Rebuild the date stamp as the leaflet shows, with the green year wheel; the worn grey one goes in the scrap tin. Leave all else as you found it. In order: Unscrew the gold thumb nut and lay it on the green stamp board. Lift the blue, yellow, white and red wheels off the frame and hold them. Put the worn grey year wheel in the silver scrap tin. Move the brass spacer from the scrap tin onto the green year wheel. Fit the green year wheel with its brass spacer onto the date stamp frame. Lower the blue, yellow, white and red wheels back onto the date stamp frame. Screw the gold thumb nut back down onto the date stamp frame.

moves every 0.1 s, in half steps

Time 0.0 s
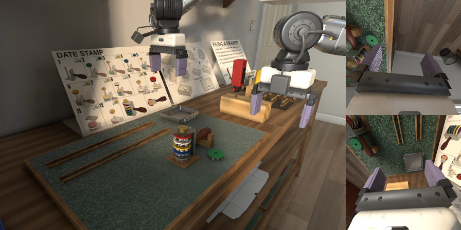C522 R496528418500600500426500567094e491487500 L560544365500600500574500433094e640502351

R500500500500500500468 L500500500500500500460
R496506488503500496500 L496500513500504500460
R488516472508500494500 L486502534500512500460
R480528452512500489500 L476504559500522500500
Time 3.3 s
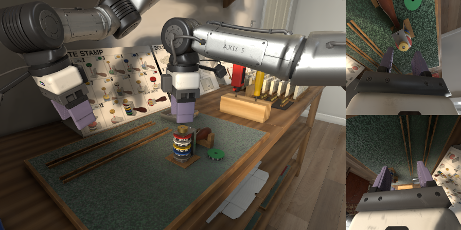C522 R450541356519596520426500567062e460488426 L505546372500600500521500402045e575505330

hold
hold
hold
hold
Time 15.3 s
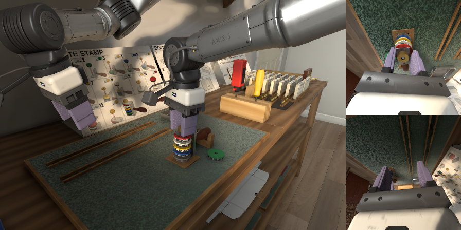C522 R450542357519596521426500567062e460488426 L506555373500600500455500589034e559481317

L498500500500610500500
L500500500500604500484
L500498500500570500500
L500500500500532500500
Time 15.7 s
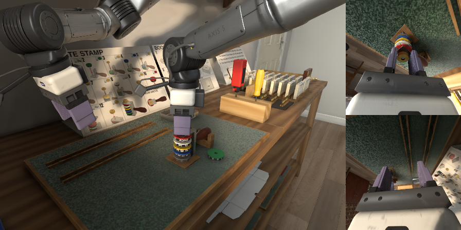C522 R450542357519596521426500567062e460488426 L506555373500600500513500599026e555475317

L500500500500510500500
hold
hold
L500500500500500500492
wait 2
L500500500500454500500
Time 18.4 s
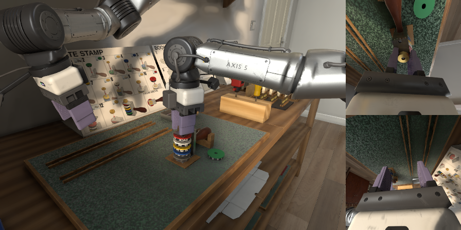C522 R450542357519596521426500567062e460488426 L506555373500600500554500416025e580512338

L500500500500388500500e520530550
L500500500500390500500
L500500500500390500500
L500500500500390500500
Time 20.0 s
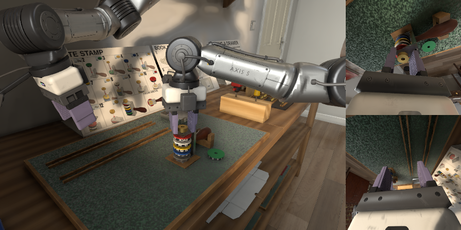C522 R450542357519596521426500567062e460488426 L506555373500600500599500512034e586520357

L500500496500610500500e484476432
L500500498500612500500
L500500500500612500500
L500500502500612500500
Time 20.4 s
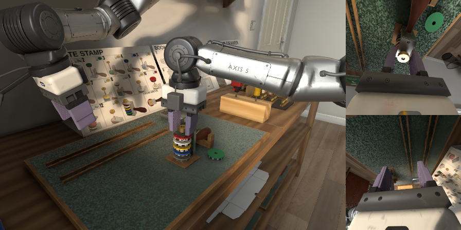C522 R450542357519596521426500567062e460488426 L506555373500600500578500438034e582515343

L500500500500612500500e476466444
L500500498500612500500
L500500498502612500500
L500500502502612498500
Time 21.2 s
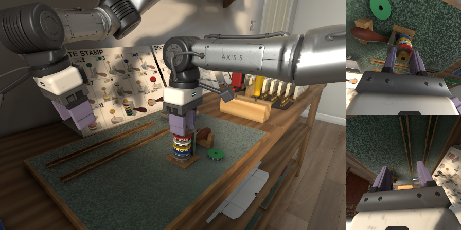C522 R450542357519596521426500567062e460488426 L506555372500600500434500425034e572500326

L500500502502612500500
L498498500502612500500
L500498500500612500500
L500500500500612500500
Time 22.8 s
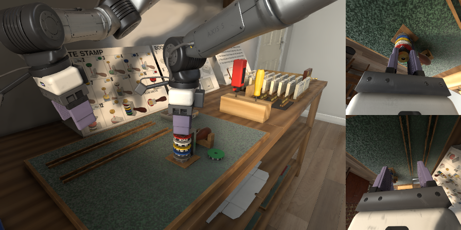C522 R450542357519596521426500567062e460488426 L506555373500600500522500598024e554473317

hold
L500500500500500500493
L500500500500500500504
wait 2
L500500500500456500500
L500500500500410500500
L500500500500388500500
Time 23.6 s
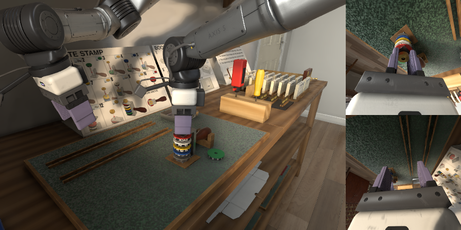C522 R450542357519596521426500567062e460488426 L506555373500600500492500600023e556476317

L500500500500388498500
L500500500500388498500
L500500500500386500500
L500500500500386500500
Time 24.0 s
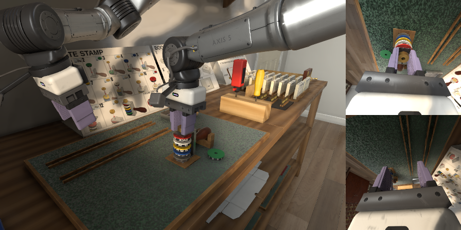C522 R450542357519596521426500567062e460488426 L506555372500600500422500563023e561484318

L500500502500386500500
L500500502500388500500
L500500500500388500500e522534514
L500500500500388500500
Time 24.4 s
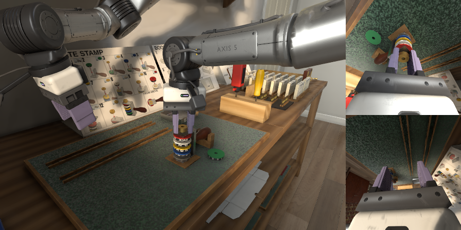C522 R450542357519596521426500567062e460488426 L506555372500600500401500487023e567492320

L500500500500386500500
L500500502500386500500
L500500502500388500500
L500500502502388500500
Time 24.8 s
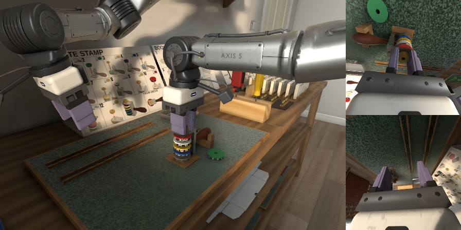C522 R450542357519596521426500567062e460488426 L506555372500600500441500419023e572500325

L500500500502388500500e524536530
L500500500500388500500
L498500502500386498500
L498500502500386500500
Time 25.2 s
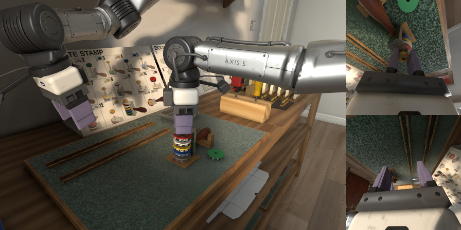C522 R450542357519596521426500567062e460488426 L506555373500600500518500402023e577508332

L500500500500388500500
L500500500502388500500e522532546
L500500500500388500500
L500500500500386500500
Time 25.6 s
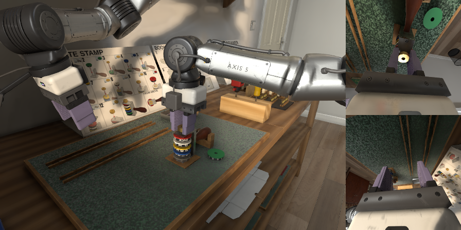C522 R450542357519596521426500567062e460488426 L506555373501600500583500444023e582515343

L500500500500386500500
L500500500500388500500e514524560
L500500500500394500511
L500500500500428500500
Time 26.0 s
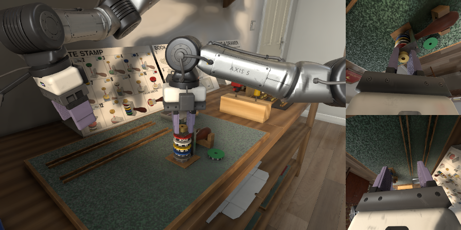C522 R450542357519596521426500567062e460488426 L506555373500600500598500520023e585520355

L500500500500466500500
hold
L500500500
hold
hold
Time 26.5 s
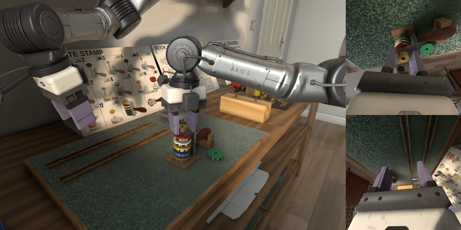C522 R450542357519596521426500567062e460488426 L506555373500600500594500535034e586521358

hold
hold
L500500500500546500500
L500500500500592500500e488482442
L500500498500614500500
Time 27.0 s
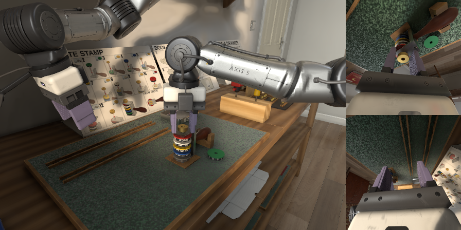C522 R450542357519596521426500567062e460488426 L506555373500600500600500494034e585519353

L498500498500614500500
L500500502500614500500e478470436
L500500500500616500500
L500498498502616500500
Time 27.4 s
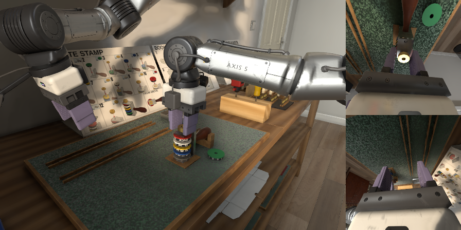C522 R450542357519596521426500567062e460488426 L506555373500600500563500423034e581513339

L500498500502614500500
L500500502502616500500
L500500500500616500500
L500500498500614500500e470456458
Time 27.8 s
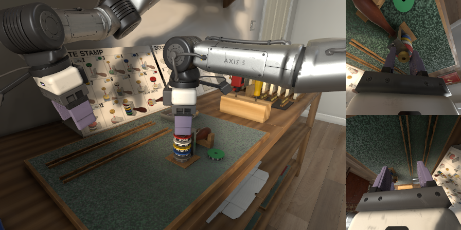C522 R450542357519596521426500567062e460488426 L506555373500600500486500401034e576506330

L500498500500614500500
L500500500500616500500
L500500502500616500500
L500500500500614500500
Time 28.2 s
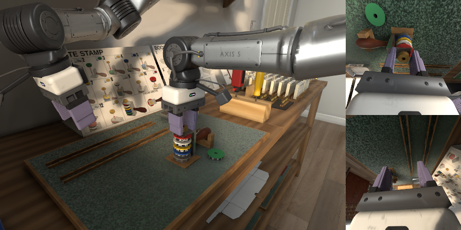C522 R450542357519596521426500567062e460488426 L506555373500600500418500443034e570497323

L498498500502614500500
L500498500502616498500
L500500500500616500500
L500500500500616500500
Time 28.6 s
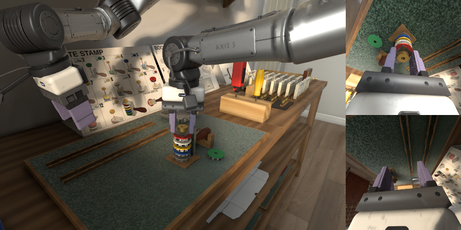C522 R450542357519596521426500567062e460488426 L506555373500600500402500522034e565489319

L500500500500616500500
L500500500500614500500e470456490
L500500500500614500500
L500498500500616500500
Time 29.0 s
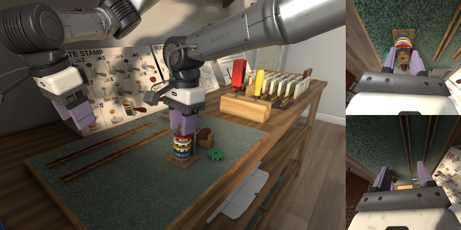C522 R450542357519596521426500567062e460489426 L506555373500600500450500587034e559480317

L500498500502616500500
L500500500502614500500
L500500500500608500484
L500500500500574500500
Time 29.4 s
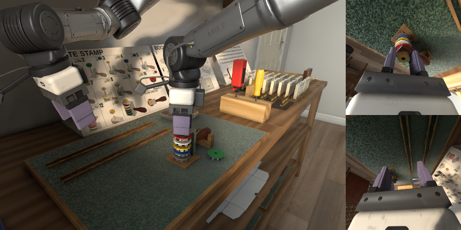C522 R450542357519596521426500567062e460488426 L506555373500600500526500597034e554473317

L500500500500534500500
L500500500500510500500
hold
hold
L500500500500500500493
L500500500500500500504
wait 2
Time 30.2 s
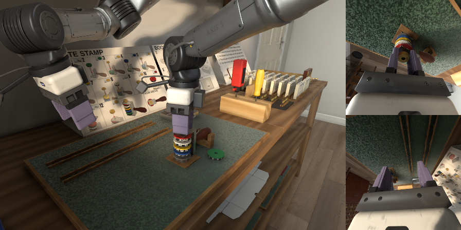C522 R450542357519596521426500567062e460488426 L506555373500600500534500594024e553472317

L500500500500454500500
L500498500500406500500
L500498500500384500500
L500500500500384500500
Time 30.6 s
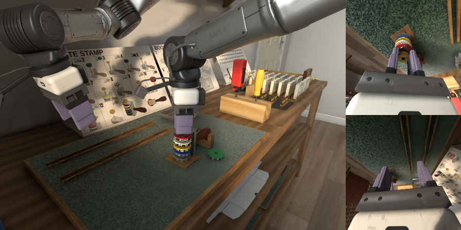C522 R450542357519596521426500567062e460488426 L506555373500600500482500598024e557477317

L498500500500382500500e520532504
L498500500500382500500
L498500500500384500500
L500500500500384500500
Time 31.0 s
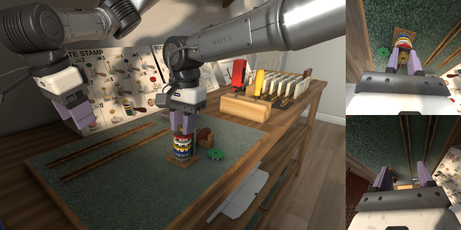C522 R450542357519596521426500567062e460488426 L506555373500600500415500553024e561484318

L500500500500382500500
L500500500500382500500
L500500500500384500500
L500500502500384500500
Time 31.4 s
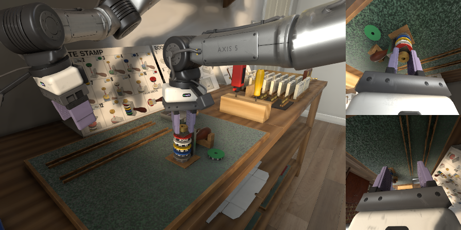C522 R450542357519596521426500567062e460488426 L506555372500600500404500472024e567493321

L500500502500384500500
L500500500500384500500e524536524
L500500500500382500500
L498500502500382500500
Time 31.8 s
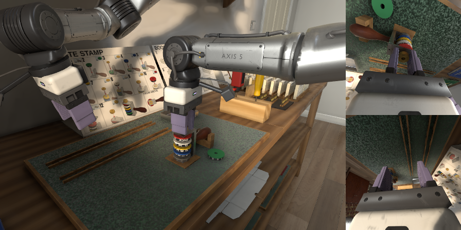C522 R450542357519596521426500567062e460488426 L506555372500600500456500410024e573501326

L498500502500382500500
L500500502500384500500
L500500500502384500500e524536540
L500500500502382500500
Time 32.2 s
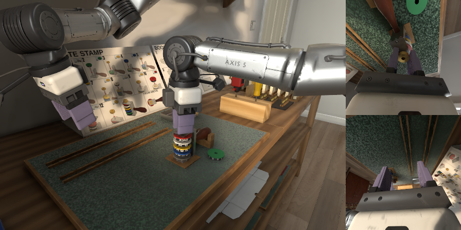C522 R450542357519596521426500567062e460488426 L506555373500600500538500407024e578509334

L500500500500384500500
L500500502498384500500
L500500502500384500500e518530558
L500500502500384500500
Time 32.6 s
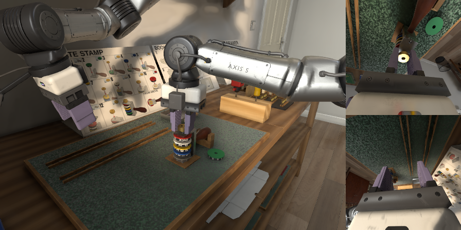C522 R450542357519596521426500567062e460488426 L506555372500600500594500466023e583516345

L498500502500384500500
L500500502500390500511e512520564
L500500502500426500500
L500500502500466500500
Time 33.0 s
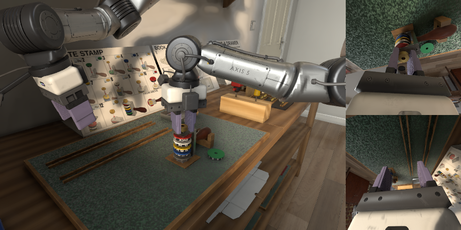C522 R450542357519596521426500567062e460488426 L506555372500600500593500537023e586520357

L500500502500490500500
hold
hold
hold
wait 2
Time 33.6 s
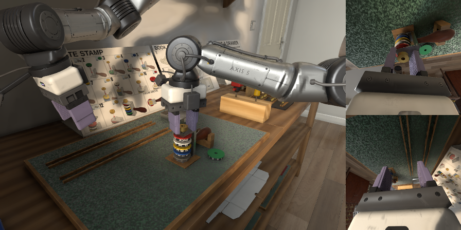C522 R450542357519596521426500567062e460488426 L506555373500600500591500541034e586520358

L500500500500546500500
L498500498500590500500
L498500496500612500500e484478430
L500500500500612500500
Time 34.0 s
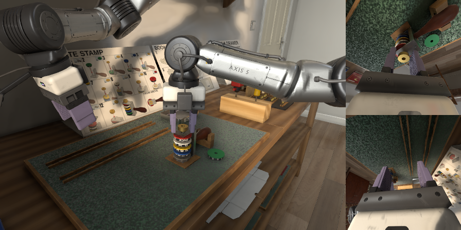C522 R450542357519596521426500567062e460488426 L506555373500600500600500491034e584518350

L502500500500612500500
L500498500502612500500
L498498500502612500500e476464442
L500500500500612500500
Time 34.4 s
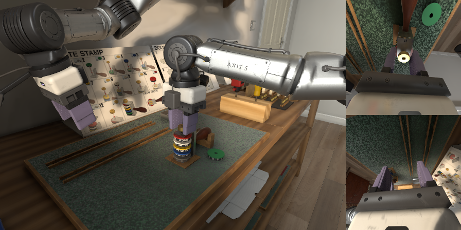C522 R450542357519596521426500567062e460488426 L506555373500600500563500422034e580512337

L500500500500612500500
L500500500502612500500
L500500500502612500500
L500500500500612500500
